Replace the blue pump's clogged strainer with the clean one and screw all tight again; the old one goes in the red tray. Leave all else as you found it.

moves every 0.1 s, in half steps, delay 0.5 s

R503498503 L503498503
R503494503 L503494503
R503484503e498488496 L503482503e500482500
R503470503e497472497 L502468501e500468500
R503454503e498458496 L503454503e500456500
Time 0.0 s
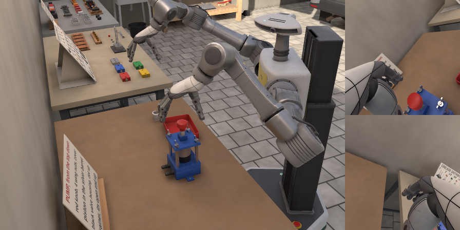C530 R463635606500600500400500508104t509490633i525612635m507613635r489613631e524612680 L503638484500600500600500493104t509510633i525388635m507387635r489387631e586645449

R503446503e500454494 L503446503e502446501
R502448501e498456493 L503446503e502446501
R502452501e500458494 L503452503e502452501
R502456501e498460496 L502456501e500458500
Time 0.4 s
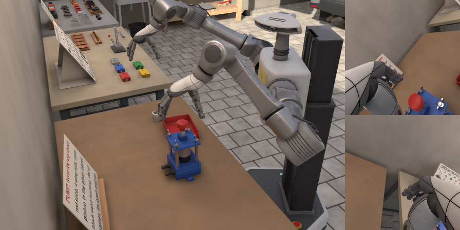C530 R463633606500600500400500508104t509490633i525612635m507613635r489613631e524610680 L503636484500600500600500493104t509510633i525388635m507387635r489387631e586643449

R503456503e498460496 L503454500e500456500
R503458503e497460497 L503456503e500458500
R503456503e497460497 L505458504e500456500
R503454503e498458496 L503456503e500456500
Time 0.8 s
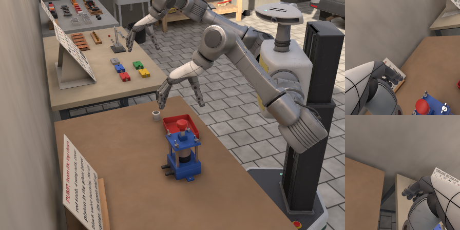C530 R463622606500600500400500507104t509490633i525612635m507613635r489613631e524601679 L503625484500600500600500493104t509510633i525388635m507387635r489387631e587633449

R503458503e498460496 L503458503e500458500
R503468503e497466500 L503466503e498468499
R503482503e494480500 L503480503e500482497
Re497494497
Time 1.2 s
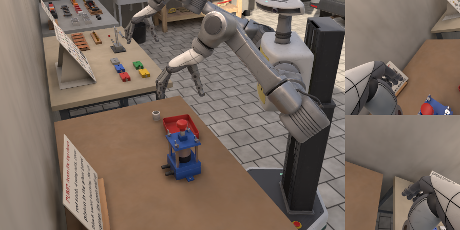C530 R463613606500600500400500508104t509490633i525612635m507613635r489613631e525591679 L503616484500600500600500493104t509510633i525388635m507387635r489387631e587624449

L502498501
hold
hold
hold
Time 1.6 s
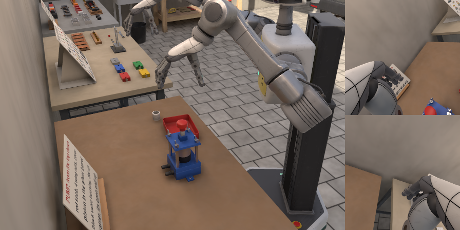C530 R463605607500600500400500508104t509490633i525612635m507613635r489613631e524583680 L503608484500600500600500493104t509510633i525388635m507387635r489387631e586615449

B500500503
B500500511
B500500523
R504498498 B500500534
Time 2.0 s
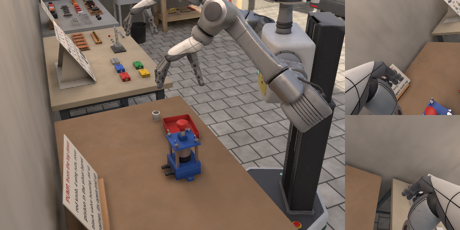C530 R463605606500600500400500508104t509490633i525612635m507613635r489613631e524582680 L503608484500600500600500493104t509510633i525388635m507387635r489387631e586615449

B500500544
B500500553
B500500562
B500500569
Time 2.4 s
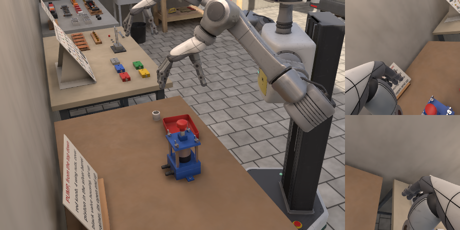C530 R463605603500600500400500505104t509490633i525612635m507613635r489613631e523582679 L505608481500600500600500495104t509510633i525388635m507387635r489387631e588615448

B500500573
B500500577
B500500579
B500500580
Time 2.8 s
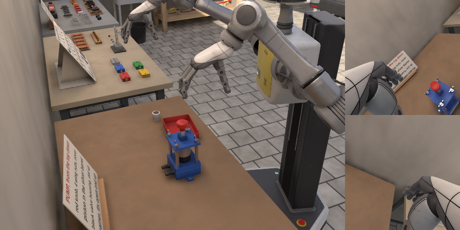C530 R464605580500600500400500491104t509490633i525612635m507613635r489613631e514582665 L523608465500600500600500509104t509510633i525388635m507387635r489387631e608615445

B500500578
B500500574
B500500569
B500500563
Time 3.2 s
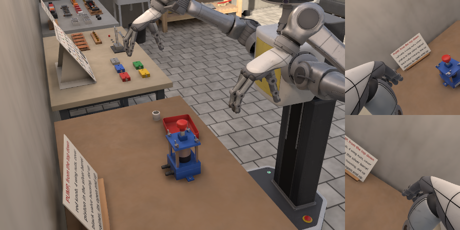C530 R473605545500600500405500469104t509490633i525612635m507613635r489613631e503582639 L556608446500600501595500531104t509510633i525388635m507387635r489387631e642615445

B500500555
B500500546
B500500535
B500500525
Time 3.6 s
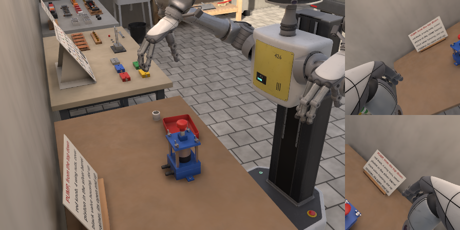C530 R489605511500600500414500448104t509490633i525612635m507613635r489613631e497582610 L593608434500600501586500552104t509510633i525388635m507387635r489387631e677615453

B500500513
hold
hold
hold
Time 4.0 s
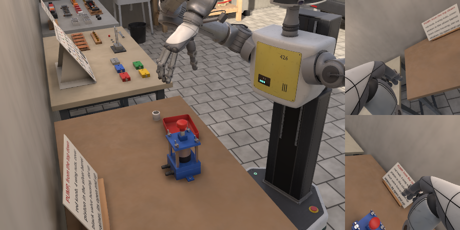C530 R505605491500600500423500436104t509490633i525612635m507613635r489613631e497582588 L619608431500600501577500564104t509510633i525388635m507387635r489387631e701615464

hold
hold
hold
L496500505
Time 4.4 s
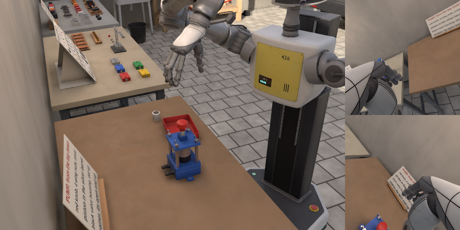C530 R508605487500600500426500433104t509490633i525612635m507613635r489613631e498582582 L625608431500600500574500567104t509510633i525388635m507387635r489387631e708615467

L490502502500502500500
L483504501502504501500e492502494
L477508502502504501500e488504490
L472512499502504501500e485498490
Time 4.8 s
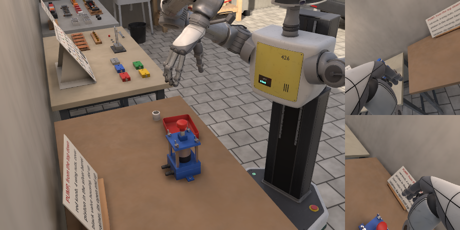C530 R509605487500600500426500433104t509490633i525612635m507613635r489613631e498582582 L625608431500600501574500567104t509510633i525388635m507387635r489387631e708615467

L464514499500506503500e485498490
L457516501500508503500e482500487
L452518504500508503500e479500485
L448520503502510504500e473498482
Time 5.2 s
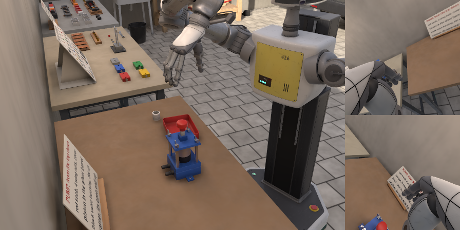C530 R508605487500600500426500433104t509490633i525612635m507613635r489613631e498582582 L622609431499600501576500566104t509510633i525388635m507387635r489387631e707614467

L444520505502510504500e473498482
L441522508500510503500e470494483
L440522509500512503500e467490483
L438522511500512503500e469488484
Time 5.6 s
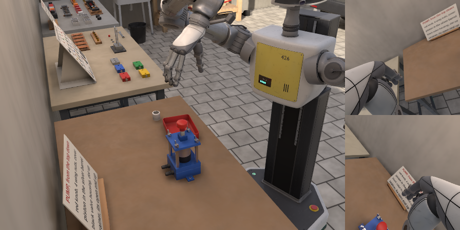C530 R508605487500600500426500433104t509490633i525612635m507613635r489613631e498582582 L613613430499600502579499562104t509510633i525388635m507387635r489387631e704614465

L437520512500512503500e468484486
L439520514500512503500e471480488
L443520515499510502500e469478490
L446520517499510502500e471476491
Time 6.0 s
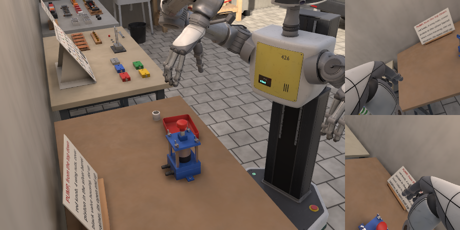C530 R508605487500600500426500433104t509490633i525612635m507613635r489613631e498581582 L601618431498600504583500556104t509510633i525388635m507387635r489387631e698613461

L450520518499510502500e470474493
L456518515497508500500e477472496
L463516513497508500500e476470498
L468512513497506500500e479470500
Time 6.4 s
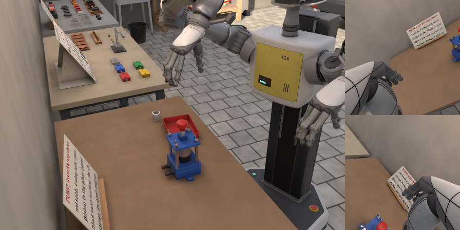C530 R508605487500600500426500433104t509490633i525612635m507613635r489613631e498582582 L588623432498600505588500548104t509510633i525388635m507387635r489387631e692609458

L474512512497506500500e480470502
L479510509e485474503
L484510507497504500500e487476502
L489508507e489478504
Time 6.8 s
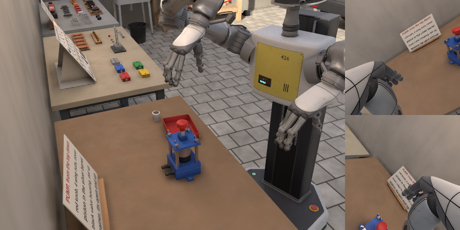C530 R508605487500600500426500433104t509490633i525612635m507613635r489613631e498581582 L577628435499600503591500543104t509510633i525388635m507387635r489387631e686603457

L492506506498502499500e489480504
L493504505e492482504
L495502503497500500500e490486502
L497500503e493490502
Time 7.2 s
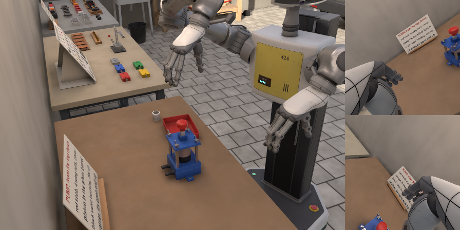C530 R508605487500600500426500433104t509490633i525612635m507613635r489613631e498581582 L572631436499600502592500539104t509510633i525388635m507387635r489387631e683596458

L500500503e494494500
L500500503e496496499
hold
hold
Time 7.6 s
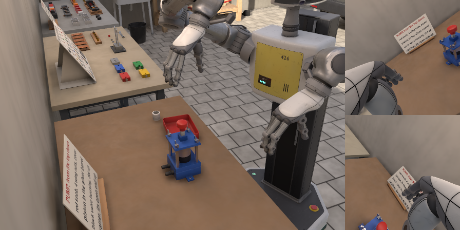C530 R508605487500600500426500433104t509490633i525612635m507613635r489613631e498581582 L570633437500600501593500538104t509510633i525388635m507387635r489387631e681592459

hold
hold
L502496504
L500494506
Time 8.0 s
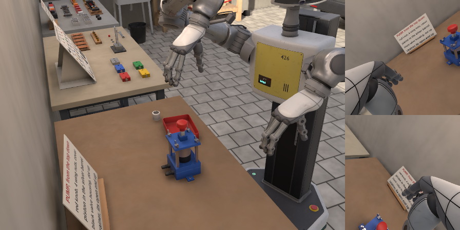C530 R509605487500600500426500433104t509490633i525612635m507613635r489613631e498581582 L570633437500600500593500538104t509510633i525388635m507387635r489387631e681590460

L500494506
hold
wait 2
Li499500500m500503500
Li497500500m499521497r499514501
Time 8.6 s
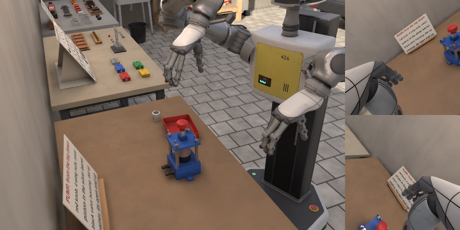C530 R508605487500600500426500433104t509490633i525612635m507613635r489613631e498581582 L570633437500600500593500538104t509510633i525388635m507387635r489387631e682590460

Li494500500m499551481r499542493
Li493500500m500558455r500564464
Lm501538452r501550446
Lm501513468r502523455
Lm501502488
Lm500501496r501501493
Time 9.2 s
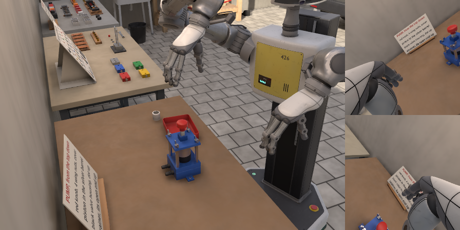C530 R508605487500600500426500433104t509490633i525612635m507613635r489613631e498581582 L570633437500600500593500538099t509510633i523388635m506403634r488397632e682590460

R499498504 Lt500497500i499501500r500500495
R487498518 L489498517499494502500t501494501i499504501m500500499
R470500538 L472498534499486504500t501492500i499507500
R450504559 L452500554501478508500t501491500i500507499
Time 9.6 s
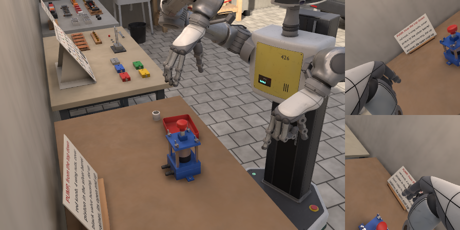C530 R508605487500600500426500433104t509490633i525612635m507613635r489613631e498581582 L570633437500600500593500538073t509510633i517389635m506453583r489457578e682590460

R437508575 L437502568501472511500t502490500i501507499
R431512581 L428508575498468512500t502490498i500507499
R433518579 L428510575497466513500t501494499i500506499e419488484
R432524576 L430512577497466513500t501495497i500506497e407486486
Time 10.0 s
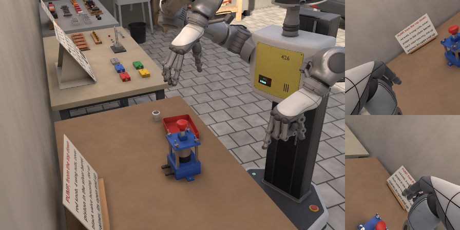C530 R507605489500600500426500433104t509490633i525612635m507613635r489613631e497582584 L568633439499600500591501541066t509505634i516394636m507453580r489457572e681590460

R435526576 L430514577497468513500t500492500i500508500r500500499e393488490
R434528578 L427518577497470513500t500499499i500500499r500500499e379490494
R434530578 L428522575495470512500t500497500i500502500e370494502
R437536575 L431530575497470510500t500486498i501514498m500500498r500499498e362500511
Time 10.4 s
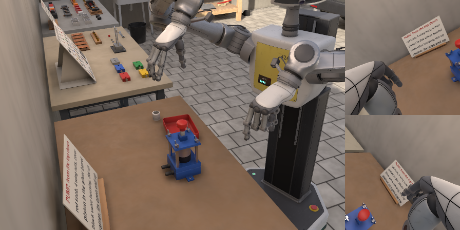C530 R493608504500600500426500433104t509490633i525612635m507613635r489613631e488585598 L554634452491600498580508559048t512493633i516404635m507453580r489457572e671589457

R440546570 L434540572497472510500t500502500i500498500m500500499r500500499e364508518
R447558563 L440548565498478509500t499501500i500499500m500500501r500500501e373516523
R452570556 L446556557496482507500t500494499i501506499m500500498r500500499e384524525
R460578547 L461550543496486505500t501479496i502521496m500500496r500500497
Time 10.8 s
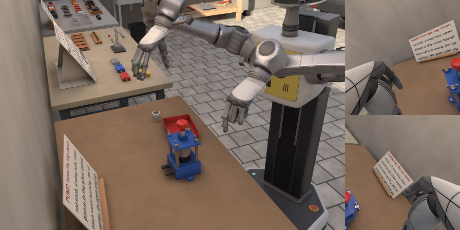C530 R479614520500600500426500433104t509490633i525612635m507613635r489613631e481591616 L538638468483598493563516576040t513488632i516410634m507453580r489457571e649585455

R469586539 L474538528497492503500t501480496i502520496
R474586533 L487522515500496503500t499490498i501509498m500500497r500500497
R478580529 Lt497520501i498481500m500500499r500500499
R483564523 Lt498513496i498488494m500500502r500500505
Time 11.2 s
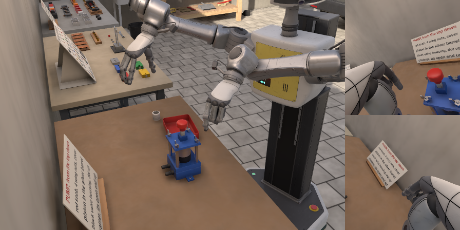C530 R466625535500600500426500433104t509490633i525612635m507613635r489613631e478598633 L524647482479597487546522586036t513485631i516413633m507453580r489457570e621586458

R489546517 Lt499509494i498490493m500500506r500500505
R494524510 Lt499505497i499495498m500500505
Lt498509503i499491505
R503500500 Lt498508505i500491507
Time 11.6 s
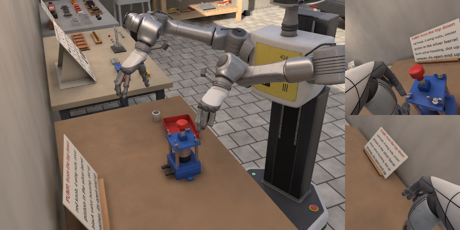C530 R458644543500600500426500433104t509490633i525612635m507613635r489613631e477607645 L518654488478596484541524588007t516466628i518433630m507453575r489456566e607591462

hold
hold
Lt500501501
R504496501
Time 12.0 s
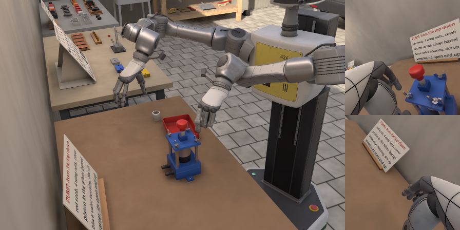C530 R455653546500600500426500433104t509490633i525612635m507613635r489613631e477611650 L518654488478596484541524588031t514482625i516416626m507453580r489456571e607591462

R506494500 L504500498
L505500497
hold
hold
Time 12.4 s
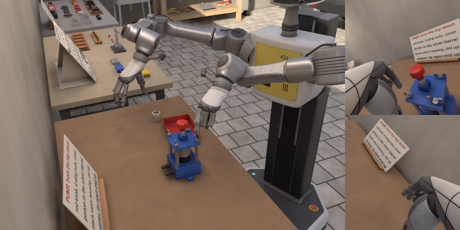C530 R455653546500600500426500433104t509490633i525612635m507613635r489613631e477611650 L518654488478596484541524588041t513488630i516409631m507453580r489456571e607591462

hold
L490508505
L481520510
R503498500 L485532508
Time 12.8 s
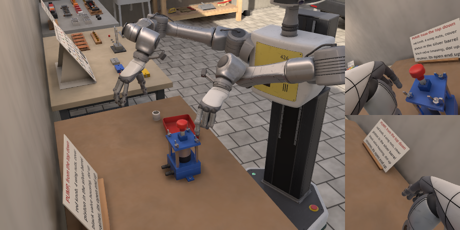C530 R456652546500600500426500433104t509490633i525612635m507613635r489613631e477611650 L518655487478596484541524588042t513489630i516409631m507453580r489456571e607591462

L497534503
L508522499
L515506494e504502498
L518500494i500501500
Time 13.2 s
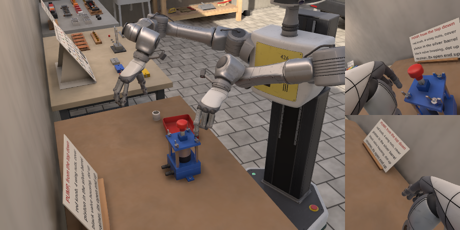C530 R456652546500600500426500433104t509490633i525612635m507613635r489613631e477611650 L517656488478596484541524588042t512489630i516409631m507453580r489456571e606592462

L517498499
L517498501i499503500
L519498503500498500500
L519498506i499505500
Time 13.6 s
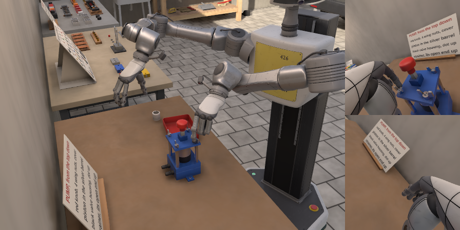C530 R456653546500600500426500433104t509490633i525612635m507613635r489613631e477611650 L516662488478596484541524588042t512489630i516408631m507453580r489456571e602596462

L516498509i499506500
L512498513
L508498515i500506500
L506498515
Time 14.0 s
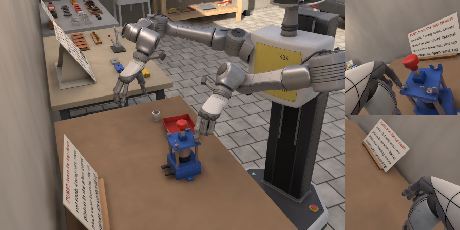C530 R456653546500600500426500433104t509490633i525612635m507613635r489613631e477611650 L519662488477596484541524588043t512489630i517406632m507453580r489456571e605595461

L501496514i501506499
L498496514
L496498515
L491498513i501503500
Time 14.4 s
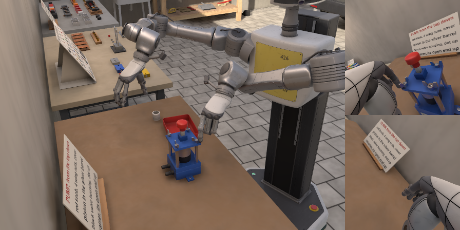C530 R456652546500600500426500433104t509490633i525612635m507613635r489613631e477611650 L521662490478596484540524588042t512489630i515408632m507453580r489456571e605595461

L489498509i501501501
L488498505i501499501
L487498502
L487498500i501498500
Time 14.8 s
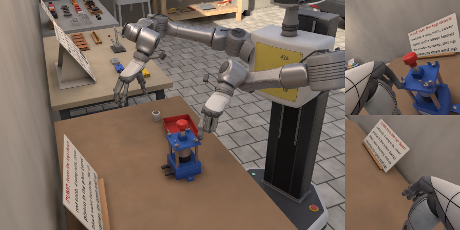C530 R456652546500600500426500433104t509490633i525612635m507613635r489613631e477611650 L521662493478596484540524588040t512489630i516412631m507453580r489456571e603595462

L490498497i501497500
L491498492e497498503
L492500491i501496500
L495500488
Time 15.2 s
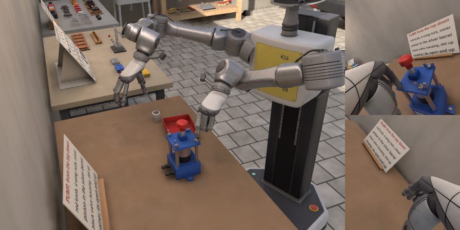C530 R456652546500600500426500433104t509490633i525612635m507613635r489613631e477611650 L518662494478596484540524588040t512489630i516412631m507453580r489456571e600595464

L497500485i501495500
L501500483i500495500
L504500483i500494500
L509498484
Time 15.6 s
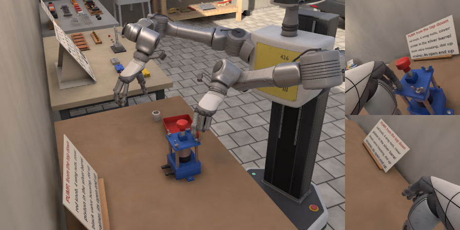C530 R456652546500600500426500433104t509490633i525612635m507613635r489613631e477611650 L515662494478596484540524588040t512489630i516413631m507453580r489456571e599595465

L513498485i499494500
L516500487
L518500489i498496500
L519498493i498498500
